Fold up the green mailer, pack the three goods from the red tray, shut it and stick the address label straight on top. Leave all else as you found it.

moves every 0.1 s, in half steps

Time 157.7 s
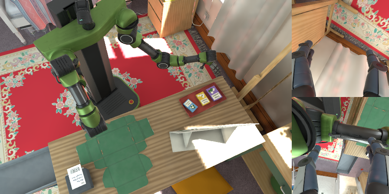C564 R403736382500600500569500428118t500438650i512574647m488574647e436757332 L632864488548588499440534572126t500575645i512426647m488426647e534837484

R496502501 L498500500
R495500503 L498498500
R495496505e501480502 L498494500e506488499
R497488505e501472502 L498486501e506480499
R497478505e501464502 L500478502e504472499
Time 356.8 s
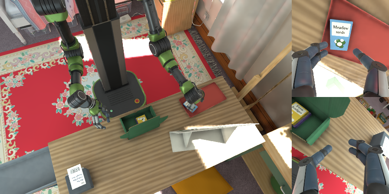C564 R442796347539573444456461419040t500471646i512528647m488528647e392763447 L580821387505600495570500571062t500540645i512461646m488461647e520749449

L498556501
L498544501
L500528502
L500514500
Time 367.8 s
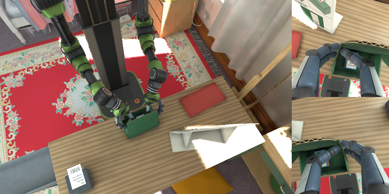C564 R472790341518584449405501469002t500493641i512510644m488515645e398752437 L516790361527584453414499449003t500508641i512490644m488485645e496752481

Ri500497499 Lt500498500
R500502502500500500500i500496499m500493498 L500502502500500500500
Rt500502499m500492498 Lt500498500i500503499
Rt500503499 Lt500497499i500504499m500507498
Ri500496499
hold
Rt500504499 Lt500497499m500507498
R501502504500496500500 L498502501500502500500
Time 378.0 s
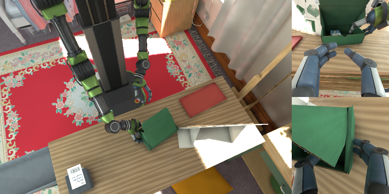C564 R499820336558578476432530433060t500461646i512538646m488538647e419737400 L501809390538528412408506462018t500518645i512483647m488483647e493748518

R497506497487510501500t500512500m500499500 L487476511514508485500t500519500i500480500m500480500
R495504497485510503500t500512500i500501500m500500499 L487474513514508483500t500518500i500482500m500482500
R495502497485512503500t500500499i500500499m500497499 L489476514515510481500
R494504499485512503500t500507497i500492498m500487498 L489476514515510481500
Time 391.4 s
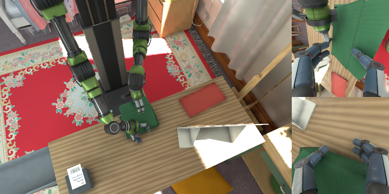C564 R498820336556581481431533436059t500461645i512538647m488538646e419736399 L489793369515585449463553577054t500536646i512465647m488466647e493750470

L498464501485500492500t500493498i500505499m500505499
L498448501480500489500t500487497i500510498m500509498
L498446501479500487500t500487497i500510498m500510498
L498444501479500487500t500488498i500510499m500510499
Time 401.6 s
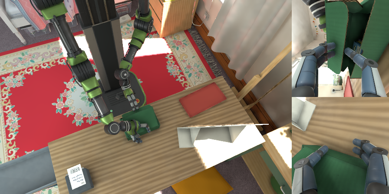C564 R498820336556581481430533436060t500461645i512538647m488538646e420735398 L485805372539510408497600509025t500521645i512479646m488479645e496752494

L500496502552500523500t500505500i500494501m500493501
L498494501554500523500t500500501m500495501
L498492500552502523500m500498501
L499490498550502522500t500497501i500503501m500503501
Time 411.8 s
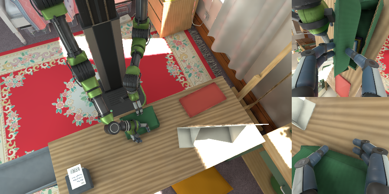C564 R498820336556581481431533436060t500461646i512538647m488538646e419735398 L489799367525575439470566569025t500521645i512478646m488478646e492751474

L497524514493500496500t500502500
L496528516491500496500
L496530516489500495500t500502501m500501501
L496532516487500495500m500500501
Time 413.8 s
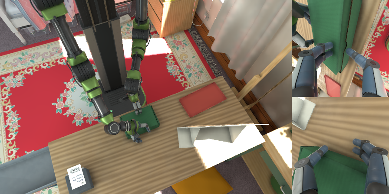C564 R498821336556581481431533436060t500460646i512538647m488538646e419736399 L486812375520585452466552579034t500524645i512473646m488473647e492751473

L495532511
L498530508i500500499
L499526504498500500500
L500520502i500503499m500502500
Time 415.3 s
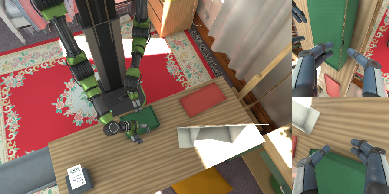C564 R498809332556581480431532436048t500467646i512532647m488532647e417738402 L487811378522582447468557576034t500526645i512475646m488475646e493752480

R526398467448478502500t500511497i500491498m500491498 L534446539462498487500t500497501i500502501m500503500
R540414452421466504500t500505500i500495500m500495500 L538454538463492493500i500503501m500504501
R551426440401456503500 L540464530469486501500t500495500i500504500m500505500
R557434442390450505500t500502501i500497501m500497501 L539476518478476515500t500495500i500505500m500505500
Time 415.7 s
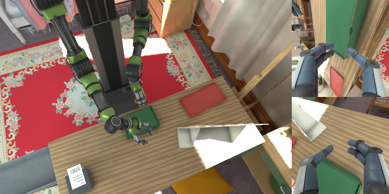C564 R504793325560570460443502418034t500474645i512526646m488525646e417740405 L493802383527569433468572561029t500523646i512477647m488478647e495752495

R562436449386446506500t500509498i500493499m500493499 L535486510486470525500t500498500i500502500m500501500
R562436463387442508500t500502500i500498500m500498500 L534494506490466535500t500493498i500505499m500506499
R563434476389440510500 L532496504491464539500t500498500i500503500m500502500
R564432491390436515500 L532498504492462541500t500494498i500504499m500505499
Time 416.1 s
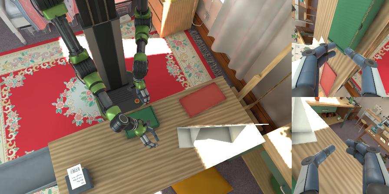C564 R515781316574539446472445421027t500478645i512522646m488522646e421738404 L499800384528569433445569548019t500518645i512481646m488482646e494752500

R565434503391436517500 L532498504492462541500t500501501i500501500m500499500
R563440513393432520500m500501500 L532498504494462542500m500499500
R559446518394432522500 L532498504494464542500
R556456526397430527500 L533498502494464542500
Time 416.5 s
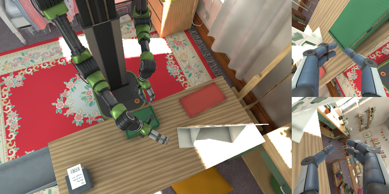C564 R526770318590517461503406466029t500477645i512523646m488523647e425736403 L504800385525573436421553531019t500518645i512483646m488482646e493752501

R552466533398430529500 L532500504495464540500
R546472538399430534500 L532500504495462540500
R541478536401430536500 L532500504495462540500
R531486532402430540500 L532498504492462541500
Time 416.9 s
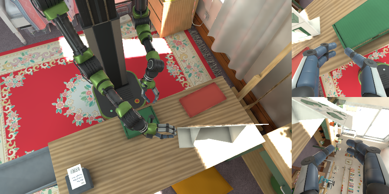C564 R534764324598519490521407529029t500476645i512523646m488523647e429733402 L510800385521577439406533510020t500519646i512482646m488482646e491752501

R525492526403430543500 L533498502492464541500
R518498521404430547500 L534498504492464541500
R512504517406432548500 L534500502495464540500
R517510516413440545500 L532500504495462540500
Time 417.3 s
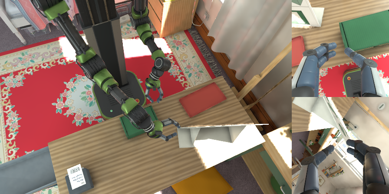C564 R538764328589545512518444581029t500476645i512523646m488523647e434730401 L516799386515578440401510489020t500519646i512482646m488482646e489752500

R523522518427450538500 L532498504494462542500
R539532519451466525500 L532498504492462541500
R547542519474482514500 L530500503493464539500
R538534515 L522500503495476528500
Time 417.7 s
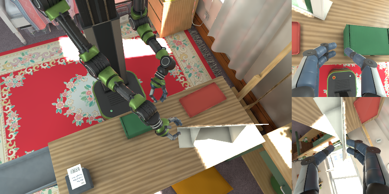C564 R543769331576564513503477597029t500476645i512523646m488523647e439727401 L521799386509579439407485467020t500519646i512482646m488482646e488752500

R520520509
R505506503498500500500 L502502500499496504500
hold
hold
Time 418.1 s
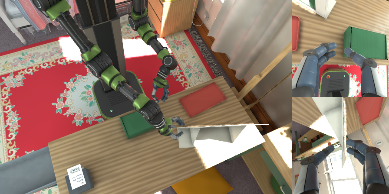C564 R546771332575565512502479598029t500476645i512523646m488523647e441726401 L523799386507579439410479462020t500519646i512482646m488482646e488752499

L498500501
hold
hold
R498500501
hold
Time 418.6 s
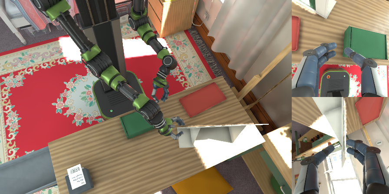C564 R546771332575565512502479598029t500476645i512523646m488523647e441726401 L523798386507579439410479462020t500519646i512482646m488482646e488752499

hold
hold
R513514507t500501500i500499500m500499500
R528526513t500501500i500500501m500499500
R539532516t500503499i500497499m500497499
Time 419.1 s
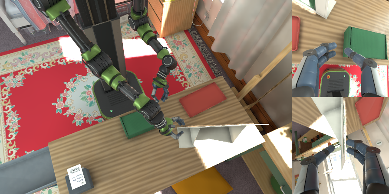C564 R548773333575565512502479598028t500477645i512523647m488522647e442725401 L522798386507579439410479462020t500519646i512482646m488482646e488752499

R540530514t500503500i500497500m500497500
R534530512t500502500m500499500
R529524509t500504499i500496499m500497499
R517516506t500501500i500499500m500499500
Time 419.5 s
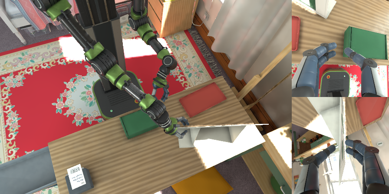C564 R554778335575564512502479598023t500480645i512519646m488520646e448719400 L523798386507579439410479462020t500519646i512482646m488482646e488752499

Rt500503499i500497499m500497499
Rt500500501i500500501m500499501
Rt500501500i500499500m500499500
Rt500501501i500498501m500499501
Rt500504500i500495500m500496500
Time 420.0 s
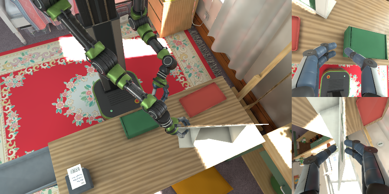C564 R555779336575564512502479598018t500482645i512517647m488518646e449718399 L523798386507579439410479462020t500519646i512482646m488482646e488752499

hold
Rt500504500i500495500m500495500
Rt500504500i500495500m500496500
Rt500504500i500495500m500496500
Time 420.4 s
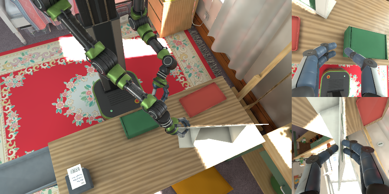C564 R555779336575565512502479598008t500487645i512511647m488513646e449718399 L523798386507579439410479462020t500519646i512482646m488482646e488752499

Rt500504500i500495500m500495500
Rt500504500i500495500
Rt500504500i500495500m500495500
Rt500499500i500500499m500495500
Rt500501500i500497499m500499500
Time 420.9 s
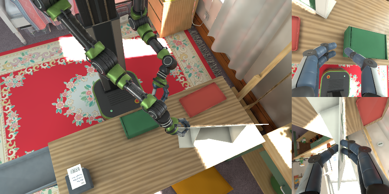C564 R555779336575565512502479598001t500490646i512508647m488508647e449718399 L523798386507579439410479462020t500519646i512482646m488482646e488752499

Rt500505498i500495498m500498499
R500502500t500509496i500492497m500496497
R498502500t500510495i500491496m500494496
R489502495500498500500m500494497
R478502489500496500500t500509496
R469502482500496500500
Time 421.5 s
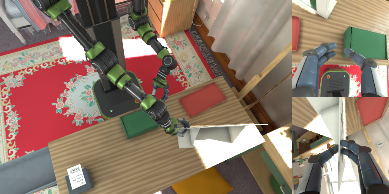C564 R554779335575565513502479598000t500492645i512507647m488507646e448718399 L523798386507579439410479462020t500519646i512482646m488482646e488752499

R466500480500494500500
R464500477500494500500
R464500477500494498500
R466502480500494498500
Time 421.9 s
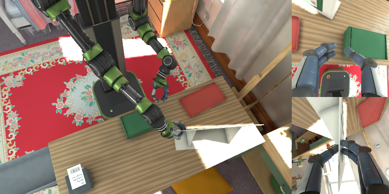C564 R549779331575565516498478598000t500492645i512507647m488507646e445720397 L523798386507579439410479462020t500519646i512482646m488482646e488752499

R468502480
R476502488500496500500
hold
hold
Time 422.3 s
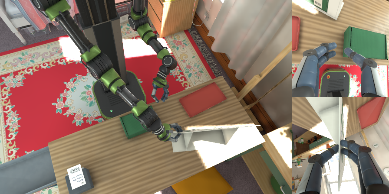C564 R545779329575564517496478597000t500492645i512507647m488507646e443721396 L523798386507579439410479462020t500519646i512482646m488482646e488752499

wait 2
Rt500504498i500495498m500497499
Rt500499500i500499500m500499500
Rt500498500i500501500m500502500
Rt500497500i500503500m500503500
Rt500497500i500504500m500504500
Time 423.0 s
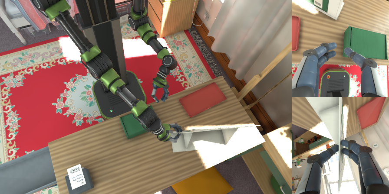C564 R544779329574564518496478598004t500489645i512510647m488510646e442721396 L523798386507579439410479462020t500519646i512482646m488482646e488752499

R500500500t500493500i500510499m500508500
Rt500491500i500510499m500509500
Ri500508500
hold
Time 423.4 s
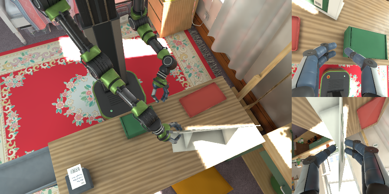C564 R544779329574564518496478598021t500480645i512519646m488518646e442721396 L523798386507579439410479462020t500519646i512482646m488482646e488752499

Rm500502500
R487492495t500498500i500501500m500502500
R466474488
R440454477
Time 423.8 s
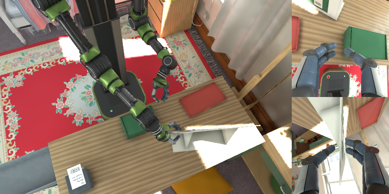C564 R542776328574565517496478598025t500478645i512520647m488520646e441722396 L523798386507579439410479462020t500519646i512482646m488482646e488752499

R416438472500502498500
R394446460508510494500t500501500i500498500m500499500
R374472449517524488500t500507498i500494498m500495499
R361506438527538482500t500502500i500498500m500499500
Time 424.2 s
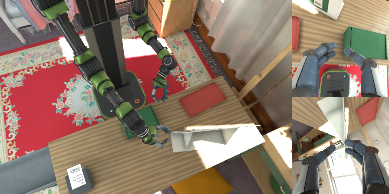C564 R524768320578561514503473596019t500481644i512517646m488518646e430730398 L522798386507579439410479462020t500519646i512482646m488482646e488752499

R350532431535550475500t500508497i500494498m500494498
R345544432538556472500t500498501i500502501m500501501
R341550435540560470500
R339548443538562470500t500496502
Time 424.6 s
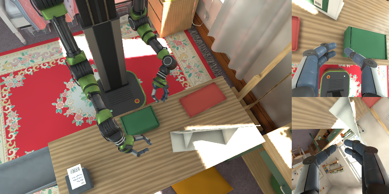C564 R498775308589546499527451583020t500481645i512518646m488518646e417737401 L522798386507579439410479462020t500519646i512482646m488482646e488752499

R335548448537562468500
R334546456535562467500
R332546464535562465500
R332544472533562465500
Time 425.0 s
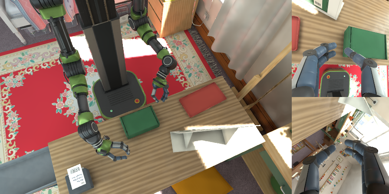C564 R470782300591531474541429557021t500480645i512519647m488518647e405743406 L522798386507579439410479462020t500519646i512482646m488482646e488752499

R332544480533562465500
R332544489531562464500
R330542496529564464500
R330544507527564463500
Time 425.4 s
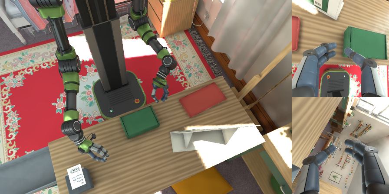C564 R442789297582520446539412527021t500480645i512519647m488518647e396747415 L522798386507579439410479462020t500519646i512482646m488482646e488752499

R332542515525564463500
R334544524525564463500
R336544533523564462500
R343546537523562462500
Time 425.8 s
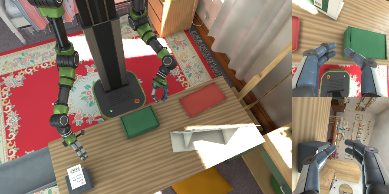C564 R413796300561514422524403501021t500480645i512519647m488518647e391750425 L522798386507579439410479462020t500519646i512482646m488482646e488752499

R354548535521560464500
R388558521515548471500
R433576496511532480500
R473574483
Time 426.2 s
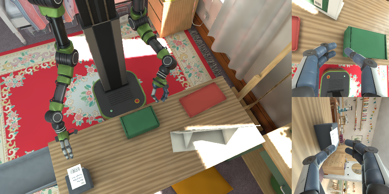C564 R395806302541514410506401488021t500480645i512519647m488518647e389751430 L522798386507579439410479462020t500519646i512482646m488482646e488752499

R494550482503506497500
hold
hold
hold
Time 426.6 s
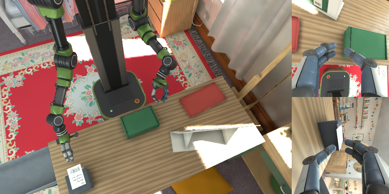C564 R394810300540514409505401487021t500480645i512519647m488518647e389750425 L522798386507579439410479462020t500519646i512482646m488482646e488752499

hold
hold
hold
hold
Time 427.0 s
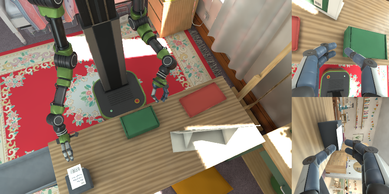C564 R395810300540514409506401487021t500480645i512519647m488518647e389750425 L522798386507579439410479462020t500519646i512482646m488482646e488752499

R502504500
hold
hold
hold
hold
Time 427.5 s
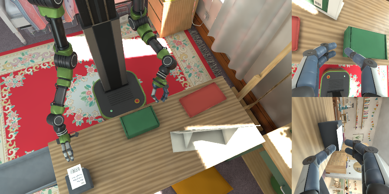C564 R395810300540514409506401487021t500480645i512519647m488518647e389750425 L522798386507579439410479462020t500519646i512482646m488482646e488752499

R506512483
R512522466
R517522455
R517516455
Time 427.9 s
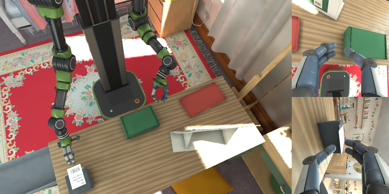C564 R397813295540514409506401487021t500480645i512519647m488519647e388749419 L522798386507579439410479462020t500519646i512482646m488482646e488752499

R516508459
R517504463
R512502476
hold
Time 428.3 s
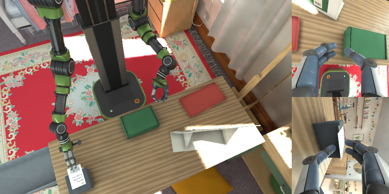C564 R399813289540514409506401487021t500480645i512519647m488519647e388746411 L522798386507579439410479462020t500519646i512482646m488482646e488752499

hold
Rt500504500i500496500m500496500
Ri500495500m500495500
Rt500505500i500495500m500495500
